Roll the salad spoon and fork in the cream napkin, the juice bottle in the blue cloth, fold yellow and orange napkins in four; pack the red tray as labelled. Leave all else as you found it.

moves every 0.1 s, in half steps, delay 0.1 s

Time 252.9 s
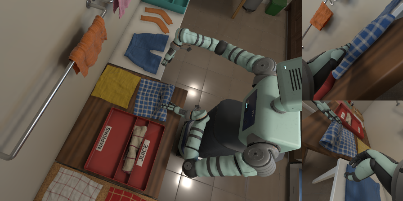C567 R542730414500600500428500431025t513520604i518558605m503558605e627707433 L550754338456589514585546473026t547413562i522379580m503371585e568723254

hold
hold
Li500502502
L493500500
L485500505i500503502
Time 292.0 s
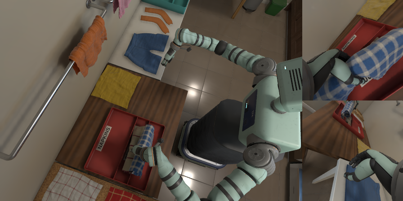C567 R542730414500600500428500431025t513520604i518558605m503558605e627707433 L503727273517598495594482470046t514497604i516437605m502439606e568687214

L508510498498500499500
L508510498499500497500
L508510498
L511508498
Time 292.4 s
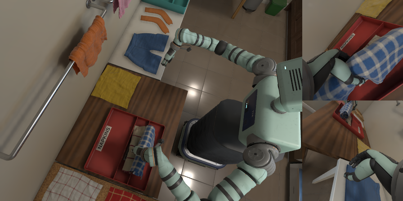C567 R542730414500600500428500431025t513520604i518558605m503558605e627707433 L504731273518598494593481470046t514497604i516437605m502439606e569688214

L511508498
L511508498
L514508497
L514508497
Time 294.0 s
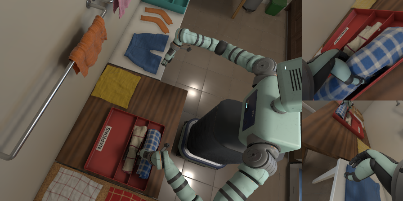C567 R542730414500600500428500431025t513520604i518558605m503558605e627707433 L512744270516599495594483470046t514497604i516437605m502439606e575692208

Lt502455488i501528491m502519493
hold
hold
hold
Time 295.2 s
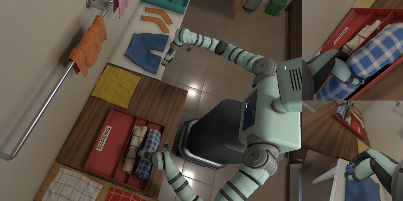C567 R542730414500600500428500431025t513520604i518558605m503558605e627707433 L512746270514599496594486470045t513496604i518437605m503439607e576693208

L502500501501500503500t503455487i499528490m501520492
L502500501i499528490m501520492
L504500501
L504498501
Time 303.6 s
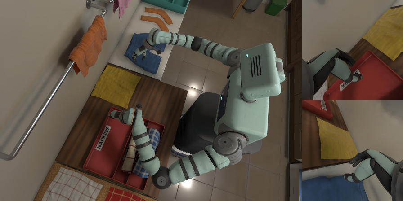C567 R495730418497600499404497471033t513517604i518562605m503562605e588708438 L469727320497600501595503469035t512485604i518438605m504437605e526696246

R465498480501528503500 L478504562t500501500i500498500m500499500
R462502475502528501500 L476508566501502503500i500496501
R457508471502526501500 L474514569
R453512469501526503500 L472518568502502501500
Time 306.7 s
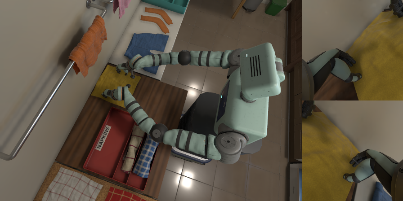C567 R469751403495600501406495534033t513517604i518562605m503562605e567708410 L453751358495600502594505466033t512483604i518438606m504437605e525700293

R504498498 L504498498
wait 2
Lt500501501
L504498498
R503500499t500499500 L504500498
hold
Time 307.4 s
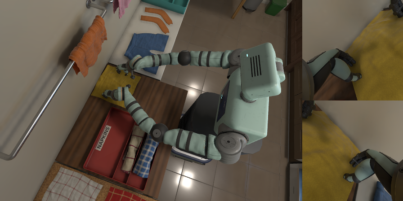C567 R469751403495600501406495534033t513517604i518562605m503562605e567708410 L453751358495600502594505466033t512483604i518438606m504437605e525700293

hold
Rt500498501
Lt500503500
hold
R503502499t500497500
Rt500497500
R503500499 Lt501503500
Rt500497501
Lt501504500
hold
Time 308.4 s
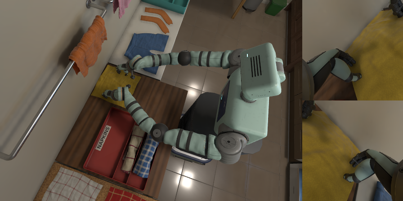C567 R469751403495600501406495534033t512517604i518562605m503562605e566708410 L453751358495600502594505466033t513483604i518438606m504437605e525700293

Rt501497500
Rt501502500i500498500m500497500 Lt500500501i500504500m500503500
Rt500505500i500496500m500495500 Lt500496501i500506500m500505500
Li500506500
Rt500505500i500496500m500495500 Lt500495500i500506500m500505500
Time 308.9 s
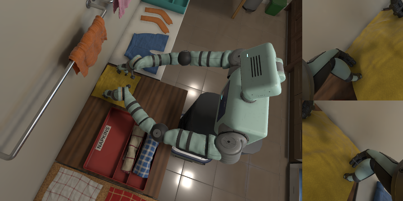C567 R469751403495600501406495534028t512519605i518560605m503559605e566708410 L453751358495600502594505466029t513483605i518442606m504441605e525700293

R502500501t500506499i500496500m500495500 L501502498t500494500i500506500m500505500
Ri500496500m500495500 Lt500494500i500506500m500505500
Rt500505500i500496500m500495500 Lt500494500i500506500m500505500
Ri500496500m500495500 Lt500494500i500507500m500505500
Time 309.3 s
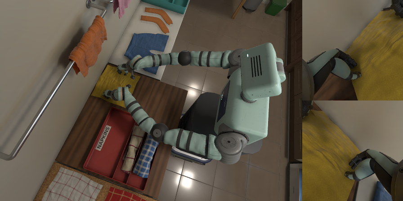C567 R469751403495600501406495534018t512524604i518555605m503553605e567708410 L453751358495600502594505466019t513479605i518449606m504446605e525700293

Rt500503500i500496500m500495500 Lt500493500i500507500m500505500
Rt500504500i500496500m500495500 L501500498t500493499i500507499m500505500
Rt500505500i500496500m500495500 Lt500493500i500507499m500505500
Ri500496500m500495500 Lt500493499i500506498m500505500
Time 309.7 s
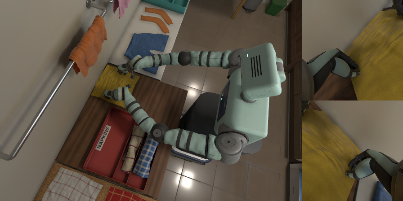C567 R469751403495600501406495534010t512527604i518551605m503548605e567708410 L453751358495600502594505466007t513473605i518455606m504451605e525700293

Rt500505500i500496500m500495500 Lm500505500
Rt500505500i500496500m500495500 L504500498t500494500i500503499m500505500
Rt500505500i500496500m500495500 L504502498m500505500
R503500499t500505500i500495500m500495500 Lt500494500m500505500
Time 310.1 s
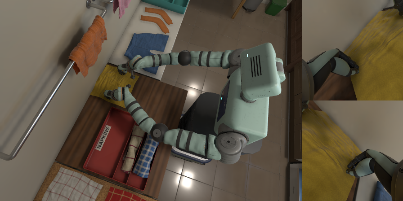C567 R469751403495600501406495534000t513533605i518546605m503542606e567708410 L453751358495600502594505466000t512467605i518459605m504458606e525700293

Rt500505500i500495500 L501502498t500492499
Rt500506499i500495499 Lt501487496i498506498m500504498
Rt500506499i500494498 Lt503473488i497515493m501508495
R502502501t501517494i499490496m501494497 Lt506460477i496525485m501514491
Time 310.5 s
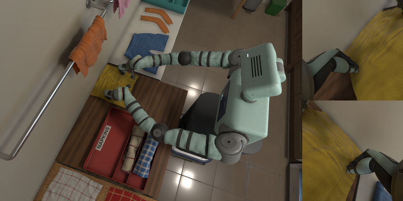C567 R469751403495600501406495534000t513535605i518543606m503539606e567708410 L453751358495600502594505466000t512465606i518459605m503461606e525700294

Rt504530485i497482491m502490494 Lt507460476i496527484m502514491
Rt506538475i496476486m502487491 Lt507463477i496524485
R503500499 L504500498
Rt506532478
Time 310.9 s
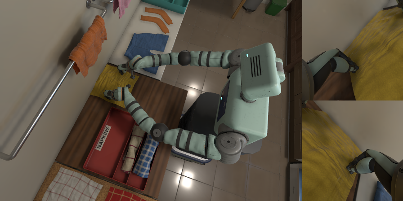C567 R469752403495600501406495534000t512543603i518540605m503536604e567708410 L453752359495600502594505466000t511459604i518462604m503462605e525700294

Rt506528480
Rt506525482m501494496
Rt507524483
hold
Li496523485
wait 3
Rt502491504i500503501m499509503
Rt501490504i501504500m499510503
Rt503508497i499493495m500501500
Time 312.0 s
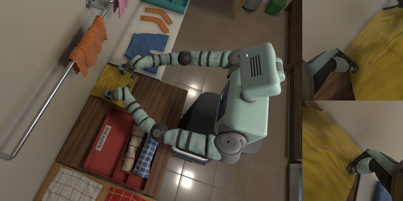C567 R469752403495600501406495534000t511547601i518538604m504532601e567708410 L453752359495600502594505466000t511458604i518462604m503462605e525700293

Rt503510496i498490495m500499501
R503494499501500498500t504521487i497483491m500494498 L502496497
R501488498t505525482i495483491m501491496 L501492496499500497500
R500486500499500497500t505523483 L501490496
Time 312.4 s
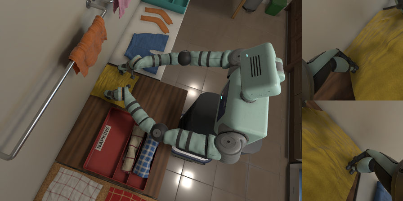C567 R469752403495600502406495534000t512549600i519536602m504534602e566708410 L453752358495600502594505466000t511458604i518462604m503462605e525700293

R502486501t501495503i500500499m499506502 L502488497
Rt501487506i501504500m499509502 L504488498
Rt500487506m498510503
Rt500491504i501501499m498507502 Lt501505500i500496501m500496500
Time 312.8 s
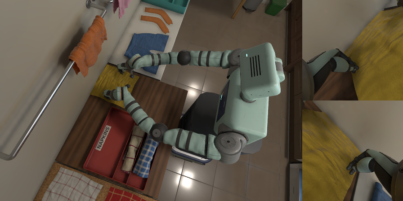C567 R468750404497600501406496534000t511551600i518538603m504534602e566707410 L452750358496600501594504466000t511458604i518462604m503462605e525699293

Rt500486505i501503500m498508503 Lt500505500i501496501
Rt499486504i501501499 Lt500505500i501497501m500496501
R503496499t499482505i502505501m498510504 L501496498499502497500t499509501i501495502m499493502
Rt499475505i503518503m497520504 Lt499520502i502485503m498483503
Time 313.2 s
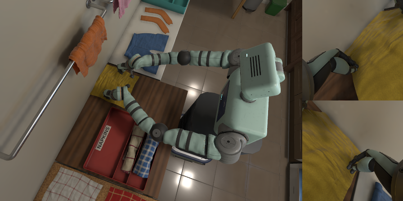C567 R468750404497600501406496534000t512549601i519539601m503537601e566707409 L452750358496600501594504466000t512461603i519457606m503460605e525699293

R502496501t498462506i502529502m498530503 L501496498500500500500t499528501i501477501m499474502
R502496501t498466505i502525501m499524501 Lt500525499i500482499m500476499
R502496501501500498500t499477501i500518500m500517500 L501496498t501516499i499486498m501486498
Rt500490499i499508500m502508500 L499496497t501507499i498491498m501493498
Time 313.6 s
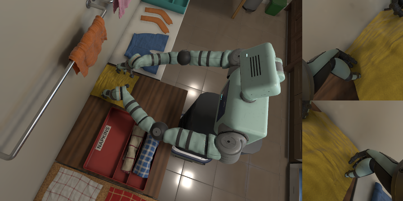C567 R468750404497600501406496534032t510518607i522562604m501562605e565706409 L451750358497600501594503465034t511484605i520438608m502437607e525699295

R502496501t501495499i498504501
Rt502498499i497501501 L501496498i499498499
Rt502499499 L501496498500502500500t501500500i499500499m501500500
R503496502498502499500t501500499 L501496498
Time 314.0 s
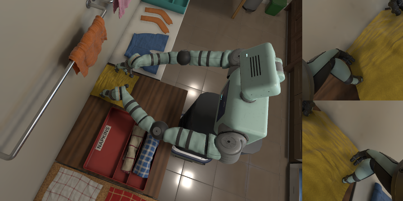C567 R468750404498600502406497534049t511509606i520570604m503570605e565706409 L451750358497600501594503465049t512491604i519430606m503430605e525698296

L501496498t501500501
R502496501
Rt501500499i499500501m501500501 L501494498498500499500
R503494499
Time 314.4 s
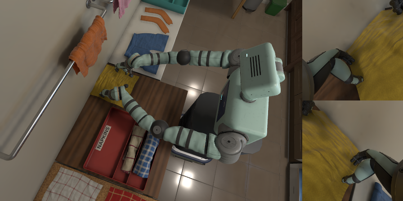C567 R467750405498600501406498535049t512509605i519570605m503570605e564705408 L450750358497600501593503465049t513491604i518431605m504430605e525697297

R502494501 L502496497
R502496501i500499500 L502496497
L501496498
R502496501 L501496498
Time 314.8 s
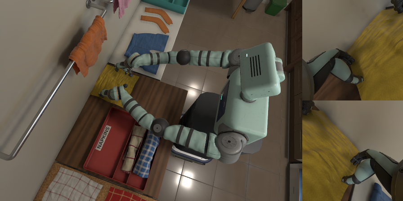C567 R467750405498600501406498535049t512509605i518570605m504570606e564705408 L449750358498600500593502464048t513491605i518431605m504430605e526696299

L504494498500502500500
hold
hold
R506496499
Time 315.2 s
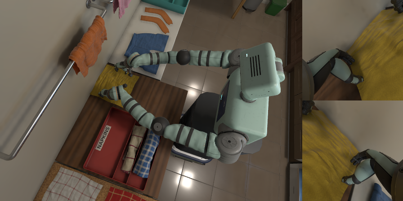C567 R467750406498600501406498535049t513509604i518570605m504570606e564704408 L449750358498600500593502464048t513491605i518431605m504430605e526696300

hold
hold
L508496496
hold
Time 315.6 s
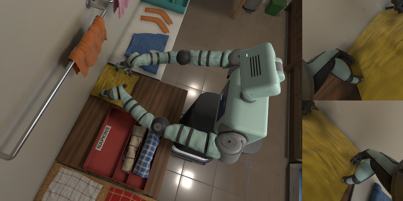C567 R467750406498600501406498535049t513509604i518570605m504570606e564704408 L449750358498600500593502464048t513491605i518431605m504430605e526696300

hold
hold
R504500498 L506496499
R504504498499500497500 L506500499501498498500
R503504499 L506502499
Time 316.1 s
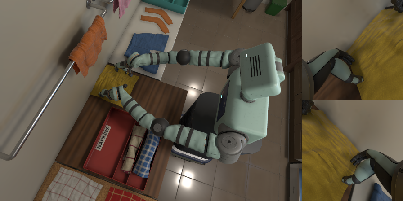C567 R467750405498600501406498535049t513509604i518570605m504570606e564704408 L449750358498600500593502464048t513491605i518431605m504430605e526696299

R504504501 L507500497
hold
L507496497
hold
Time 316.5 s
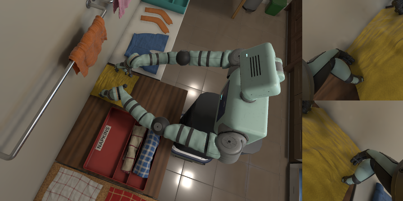C567 R467751406499600501406499535049t513509604i518570605m504570606e564704407 L449751358499600501594501465048t513491605i518431605m504430605e526696300

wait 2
R504498498 L507498497
R504500498 L507502497
R503502499 L505504496
hold
Rm500499500
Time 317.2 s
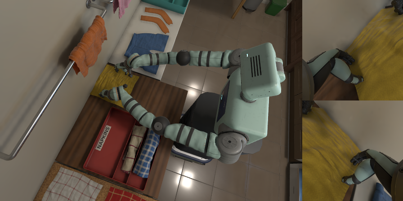C567 R467752406499600501406499535049t512509604i518570605m504570605e563704407 L449752358499600501594501465048t513491605i518431605m504430605e527696301

R503504499 L504504498
hold
L504502498500500500500
Rm500499500
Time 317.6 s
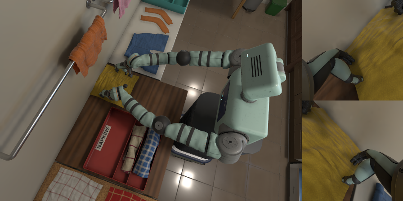C567 R467752406499600501406499535049t512509604i518570605m504570605e563704407 L449752358499600501593501465048t513491605i518431605m504430605e527696302

L504504498
Rt501501500
Lt500501499
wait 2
R503502499 Lt500501500
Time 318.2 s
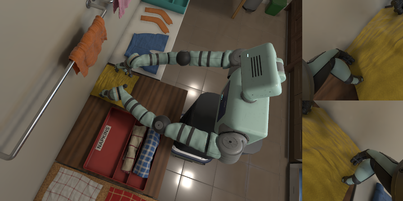C567 R467752406499600501406499535049t512509604i518570605m504570605e563704406 L449752358499600501593501465048t512491604i518431605m504430605e527696302

R503502499498502499500 Lt500501501
L504502498499500497500m500499501
L505504496
R504504501499500497500 L505504496498500499500
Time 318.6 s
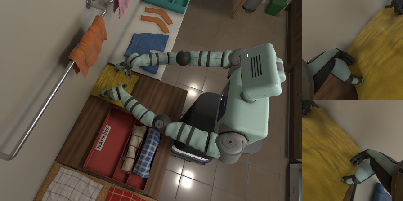C567 R467752406500600500407500536048t513509604i518569605m504570605e563703406 L449752358500600501594500465048t512492604i518431605m503431605e527695303

Rm499500500
hold
R503504499498502499500
Lm500498501
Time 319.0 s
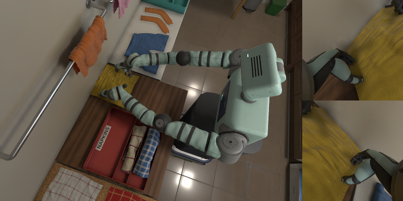C567 R467752406500600500407500536048t513509604i518570605m503570605e563703406 L449752358500600500594500465048t513492605i518431605m504431605e528694304

Rt499500500i500501500 Lt501500500
R506504499499500497500
Lm499497502
Rm500500501 L505504496499500497500
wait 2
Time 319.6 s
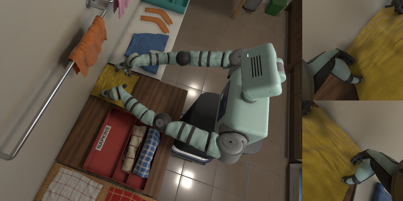C567 R467752405500600500407500536049t512509604i518570605m503570605e563703406 L449752359500600500593500464048t513492605i518431605m503431605e528694305

R503504499 Lt499500500m500496501
hold
Rm500500501 Lm500495501
Rt500505500i500495500m500495500 Lt500495500i500505500m500504500
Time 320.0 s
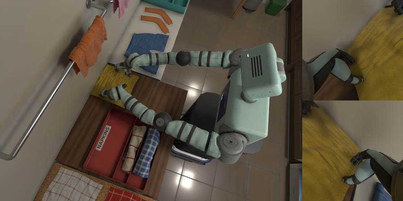C567 R467752406500600500407500536048t512509604i518570605m503570605e562703406 L449752359500600500593500464048t513492605i518431605m503432605e528694305

Lm500505500
Ri500495500 Li500505500
Rt500504500i500495500m500495500 Lt500496500i500504500m500504500
R506506499t501505500i500496500m500499500 Lt500495500
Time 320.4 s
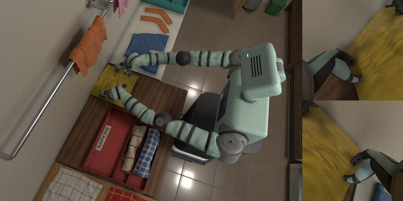C567 R467752406500600500407500536041t512513604i518567605m503566605e562703406 L449752359501600500593499464041t513488605i518435605m503435605e528694305

Rt502520496i500487498m500494499 Lt501486498i500509499m500504500
R506504499t503533488i499478494m500489497 Lt502472492i499518496m501509498
Rt503532488i499478494m500488497 Lt503466488i499522494m501512497
Rt501515495i500488497m500491499 Lt502480493i499515496
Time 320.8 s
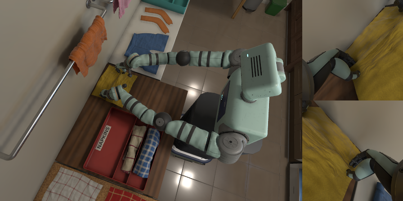C567 R467752406501600500407501536005t514536599i517551602m503557603e562703406 L449752359501600500593499465013t514470601i517447603m504442603e528694305

R504500498t500500501i500497500m500497501 L508500496t498520505i501486503m499493503
R506496499t499496503i500498501m500500502 L507494497t498526506i501483504m499489504
R504496498500500500500t499498502i500497500m500499501 Lt498528505i501481503m499491503
Rt500500501i500497500m500498500 Lt500511501i501486501m500494501
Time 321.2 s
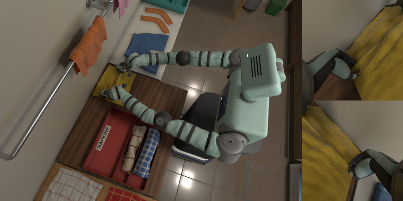C567 R467752406501600500407501536002t514537600i517549603m503553604e563703406 L449752359501600500593499465028t513480604i518440605m503440605e528693306

Rt500503500i500497500m500497500 L506502494500500500500t501500500i501491500
Ri500496500 Lt500496500m500497501
Rm500498500 L509500494t500497500m500498501
Rt500501500i500497499 Li501498501
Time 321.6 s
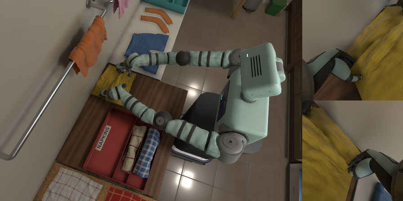C567 R467752406501600500407501536000t513536601i517548604m503550604e562703406 L449752359501600500593499464038t513485605i518432605m504437605e528693306

Rt500499501i500499500m500500501 Li500504500
Rt500497501i500500501 Li499507500
Rt500496502i500501501 Li499508499
Rt500501500i500499500m500499500 Lt500498500i499502499m500502500
